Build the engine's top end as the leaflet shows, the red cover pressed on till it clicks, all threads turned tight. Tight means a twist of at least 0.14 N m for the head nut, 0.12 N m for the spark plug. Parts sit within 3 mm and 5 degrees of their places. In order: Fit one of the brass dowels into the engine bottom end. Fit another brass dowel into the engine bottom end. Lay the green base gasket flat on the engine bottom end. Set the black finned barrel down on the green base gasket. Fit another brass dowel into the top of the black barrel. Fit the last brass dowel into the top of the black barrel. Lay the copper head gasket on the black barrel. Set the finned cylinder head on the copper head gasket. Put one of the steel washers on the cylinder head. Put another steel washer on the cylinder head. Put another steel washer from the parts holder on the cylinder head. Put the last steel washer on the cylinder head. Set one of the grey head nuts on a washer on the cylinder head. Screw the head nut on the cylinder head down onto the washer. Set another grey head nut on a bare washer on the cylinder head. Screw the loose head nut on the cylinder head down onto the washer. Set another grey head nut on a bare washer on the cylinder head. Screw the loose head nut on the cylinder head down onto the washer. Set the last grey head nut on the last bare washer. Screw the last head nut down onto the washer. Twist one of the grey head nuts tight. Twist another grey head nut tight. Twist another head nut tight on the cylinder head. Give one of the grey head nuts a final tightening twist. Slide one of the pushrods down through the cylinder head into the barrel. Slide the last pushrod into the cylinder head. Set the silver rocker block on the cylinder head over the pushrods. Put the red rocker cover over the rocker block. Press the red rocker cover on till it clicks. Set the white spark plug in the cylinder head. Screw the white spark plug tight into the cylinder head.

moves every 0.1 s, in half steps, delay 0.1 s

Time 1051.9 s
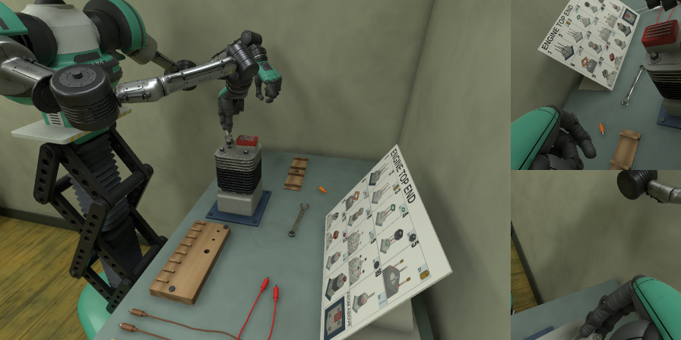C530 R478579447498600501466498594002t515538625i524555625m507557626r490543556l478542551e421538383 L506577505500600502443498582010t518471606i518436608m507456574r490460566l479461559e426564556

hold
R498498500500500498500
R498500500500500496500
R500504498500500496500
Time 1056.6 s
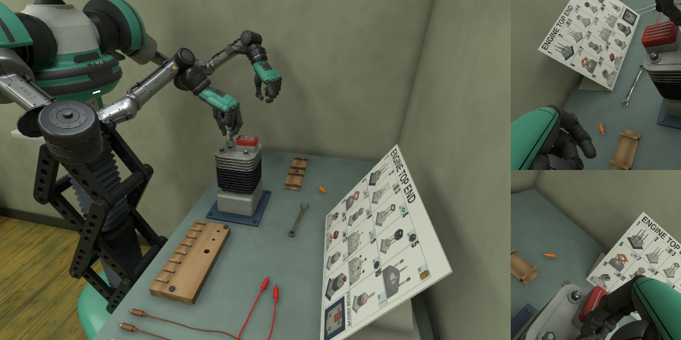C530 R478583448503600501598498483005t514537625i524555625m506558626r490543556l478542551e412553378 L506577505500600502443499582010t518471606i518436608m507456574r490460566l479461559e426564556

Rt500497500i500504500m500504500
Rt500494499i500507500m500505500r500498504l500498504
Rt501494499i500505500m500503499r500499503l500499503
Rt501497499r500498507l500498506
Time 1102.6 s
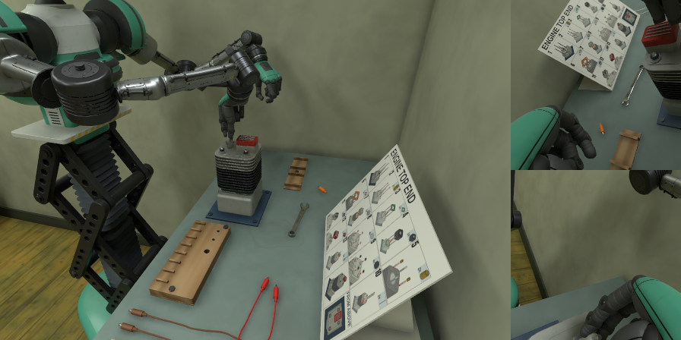C530 R478584447500600498471501596002t515537624i524554625m506554625r490540563l479540556e420536380 L506577505500600502443499582010t518471606i518436608m507456574r490460566l479461559e426564556

R498498500502608500500t502513496i498492497m499492496r500500497l500500498
R498498500502602500500t502514495i498491496m499491495l500500498
R498498502502600500500r500501497l500501498e477506470
R498498502500600500500i498492497m500491496l500501498e487526493
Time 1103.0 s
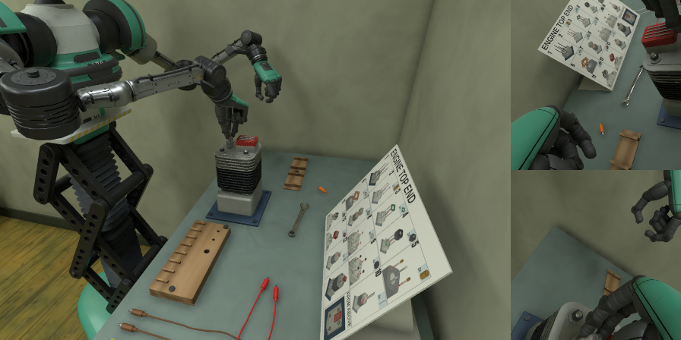C530 R478584447499600499547501588002t514537624i524554625m505554625r490540559l479540554e412535365 L506577505500600502443499582010t518471606i518436608m507456574r490460566l479461559e426564556

R498498502500604500500
R498498502500610500500
R498498502500616500500r499501499l500501499
R500498502500618500500
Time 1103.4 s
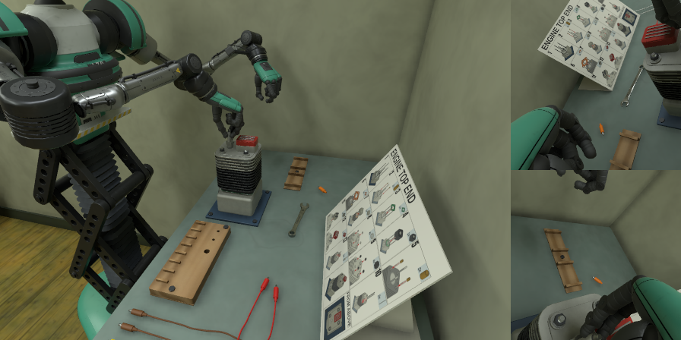C530 R478584447499600500594501533001t514537624i524554625m506554625r490541557l479541552e411539367 L506577505500600502443498582010t518471606i518436608m507456574r490460566l479461559e426564556

R500498502500594498500
R498498502498548498500r500502499e521500540
R500498502498514500500
hold
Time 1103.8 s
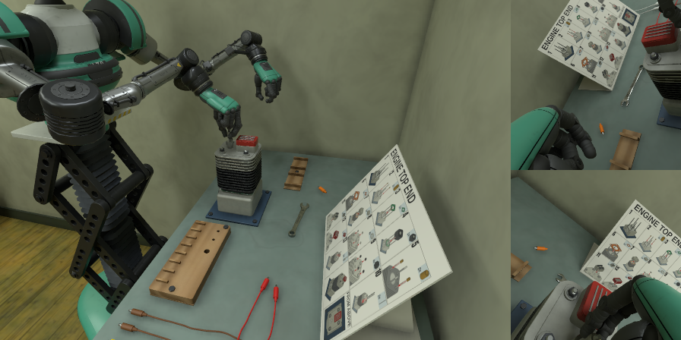C530 R478584447501600500596499472001t514537624i524554625m506553625r490542556l478542551e417542378 L506577505500600502443498582010t518471606i518436608m507456574r490460566l479461559e426564556

Rt502513496i498493497m500493496
Rt501507498i499496499m500496498
Rt500500499i500499500m500499500
Rt500499500i500501500m500501500
Rt500499500i500502500m500502500
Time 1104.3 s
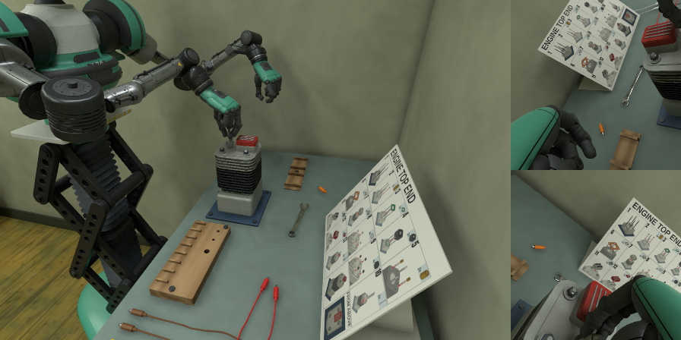C530 R478584448500600499596499471003t514535624i524554625m506554626r490543556l478542551e417542378 L506577505500600502443498582010t518471606i518436608m507456574r490460566l479461559e426564556

R498498500t500499500i500503500m500502500
Rt500498500i500503500m500503500
Rt501495500i500507499m500508499r500498504l500499503
Rt501497500i500506500m500509499
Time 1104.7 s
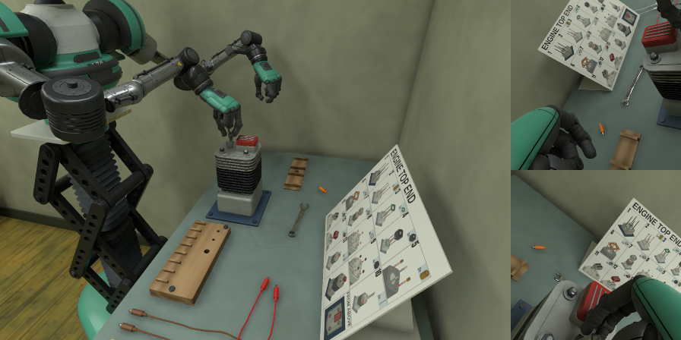C530 R478583448500600499596500471009t514533624i524558625m506557626r490543556l478542551e417542378 L506577505500600502443498582010t518471606i518436608m507456574r490460566l479461559e426564556

R500500500m500506499r500498507l501498506
Rm500501500l500499503
R500500500500476502500i499500500l500500503
R500500500500432502500r500500502l500500502
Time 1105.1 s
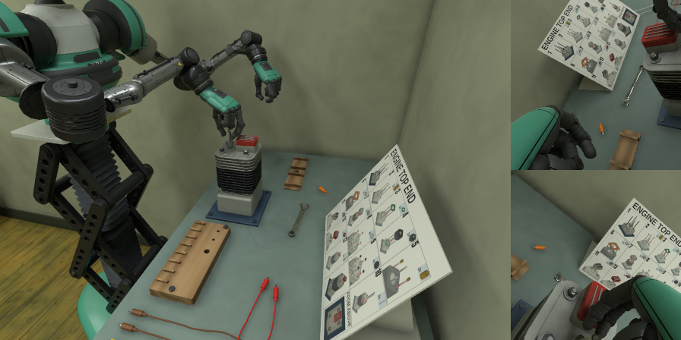C530 R478584448500600499596500472017t515531624i524563625m506564625r490540563l478540556e417542378 L506577505500600502443498582010t518471606i518436608m507456574r490460566l479461559e426564556

R500500498500396500500r500500502
R498498496500384500500r500500502e464480433
R498498496502386500500r500500502l501500501e477472452
R500498498502394500500
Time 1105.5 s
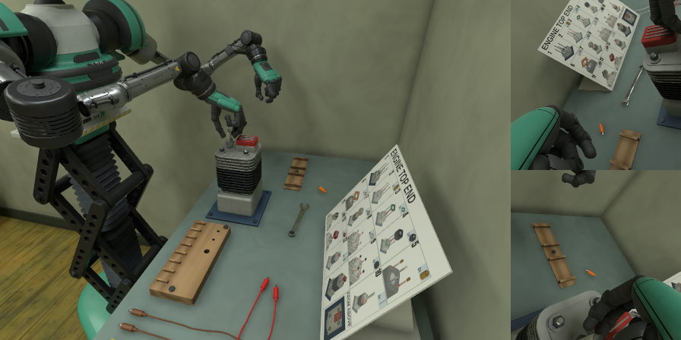C530 R478584447499600498591502542017t515531624i523563625m506563625r490540565l478540558e412539367 L506577504500600502443498582010t518471606i518436608m507456574r490460566l479461559e426564556

R504498500502402500500
R504498500502404500500l500499501
R502500500502402500500
R500500500500396500500
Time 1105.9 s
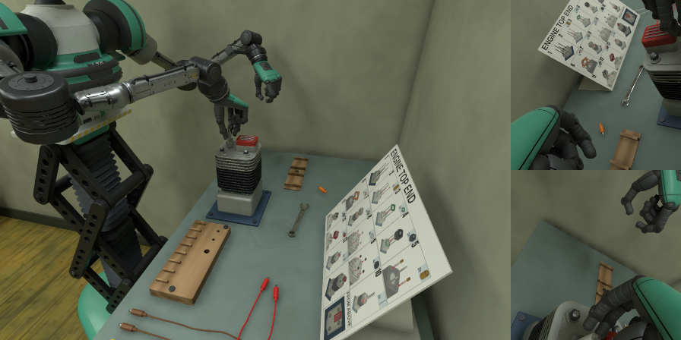C530 R478584447500600499541501591017t515531624i523563625m506563625r490540566l479539559e411537365 L506577505500600502443499582010t518471606i518436608m507456574r490460566l479461559e426564556

R500500500500390500500
R498500502500384502500e553480595
R498500502500384502500
R500498502500416500500
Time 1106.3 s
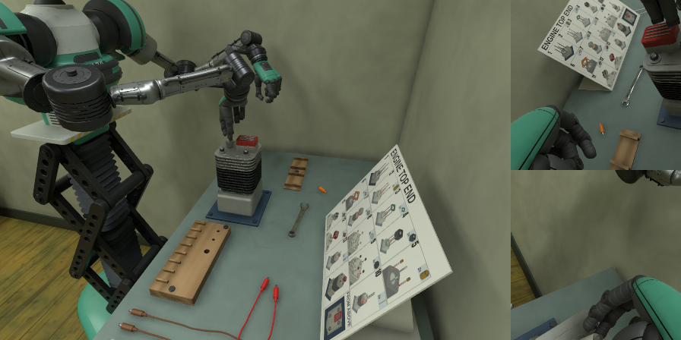C530 R478584447499600499464500593017t515531624i523563625m506563625r490540566l479539560e420537380 L506577505500600502443498582010t518471606i518436608m507456574r490460566l479461559e426564556

R498498500500460500500
hold
R500500496
hold
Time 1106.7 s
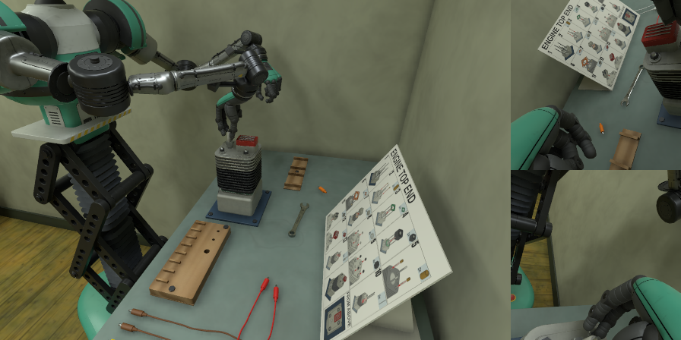C530 R478583447499600500439500580017t515531624i523563625m506563625r490540566l479539560e424534391 L506577505500600502443498582010t518471606i518436608m507456574r490460566l479461559e426564556

hold
Rt500503500i500496500m501496500
hold
Ri500495500m500496500
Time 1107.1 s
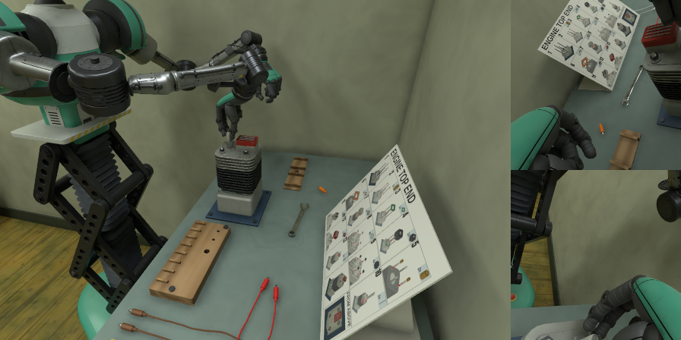C530 R478583447499600500440500580014t515532624i523561625m506561625r490540566l479539560e425534391 L506577505500600502443498582010t518471606i518436608m507456574r490460566l479461559e426564556

Rt500503500i500495500m500496500
Ri500495500m500496500
Rt500503500i500495500m500496500
Rt500498500i500495500m500500501
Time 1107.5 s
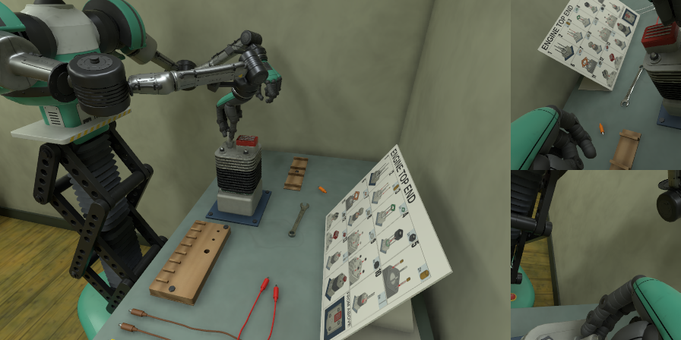C530 R478583447499600500440500580006t515535624i524556626m507557625r490540566l479539560e425534391 L506577505500600502443498582010t518471606i518436608m507456574r490460566l479461559e426564556

Rt500503499i500498499m500498499
Rt501510497i499496498m499496498r500500497l500501498
R500500498500502500500t501513496m499495497l501500497
R500500498500534500500i499495498r500500497l501501497e489500459
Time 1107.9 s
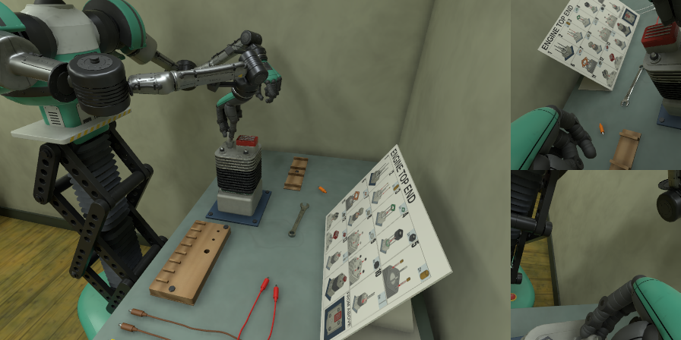C530 R478583447499600500440500580004t515536624i524554625m506556625r490540565l478539559e425534391 L506577505500600502443499582010t518471606i518436608m507456574r490460566l479461559e426564556

R500500500500578498500m500495498r500500497l501501497
R498498500500608498500r500500497
R498498498502616498500t502510497i498494498r500500497l500500498
R498498500502610500500t503511496m500494497r500500497l500500498e455492420
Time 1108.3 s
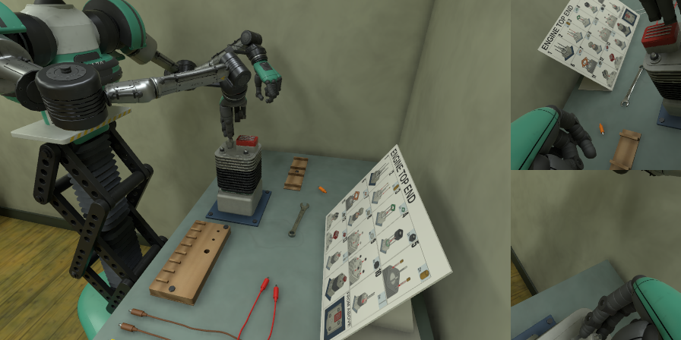C530 R478584447500600498492502600002t514537623i524553625m506556625r490540561l479540555e419536377 L506577505500600502443499582010t518471606i518436608m507456574r490460566l479461559e426564556

R500498502502600500500t503513496i498493497m500492496l500500498
R500498502502594500500i498492497r500501497l500501498
R498498502502594500500t504514495l500501498e482518482
R498498502502598500500t504515495m499492496e488550503
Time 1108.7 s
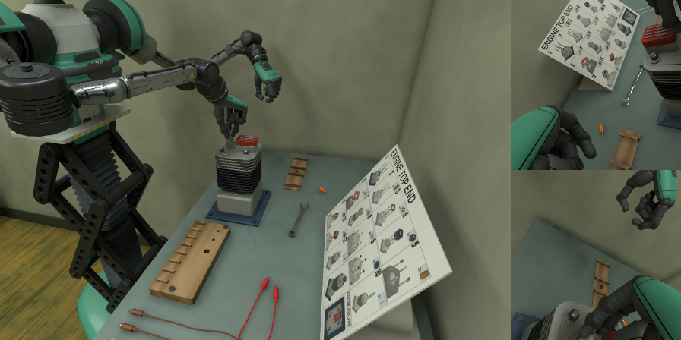C530 R478584447500600499560501580002t514537623i524553625m506556625r490541558l479541553e411533364 L506577505500600502443498582010t518471606i518436608m507456574r490460566l479461559e426564556

R500498502500606500500m499491496r499501499l500501499
R500498502500612500500
R500498502500616500500
R502498502500616500500i497492496r500501499
